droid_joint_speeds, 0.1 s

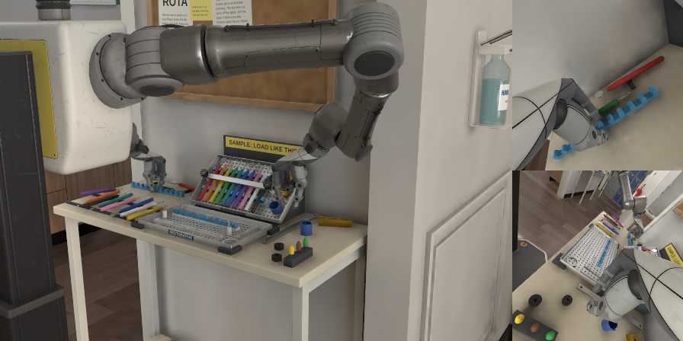R joints 74 80 -110 107 -39 34 88, 472 -271 118, -1 0 -100, -1 100 0, 8, tips 16 33 134, 17 67 136, 7 47 81, -11 44 71. L joints 30 64 -62 106 18 -50 75, 622 355 19, 5 1 -100, -100 -5 -5, 7, tips 16 -34 134, 16 -67 135, 7 -47 80, -11 -43 71. Torso joints 822. Camera -645 -1021 545, 77 59 -25, 60 -80 -1

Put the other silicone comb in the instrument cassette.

[0.00, 0.00, 0.00, 0.00, 0.00, 0.00, 0.00, 0.92, 0.000, 0.000, 0.000, 0.000, 0.000, 0.000, 0.000, 0.000, 0.000, 0.000, 0.000, 0.000, 0.00, 0.00, 0.00, 0.00, 0.00, 0.00, 0.00, 0.98, 0.005, -0.023, 0.000, 0.006, 0.020, 0.001, 0.000, 0.000, 0.000, 0.000, 0.000, 0.000, 0.000]
